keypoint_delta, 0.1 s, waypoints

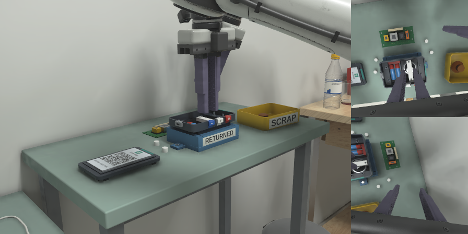R 71 161 944, -35 93 9, -30 -20 93, 58. L 66 183 768, 0 100 0, 75 0 66, 21. Base. Camera 257, -1 26 97, 100 3 0

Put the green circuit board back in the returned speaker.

R481502475474495511509496518 L470487485526494508540501495 B500500501
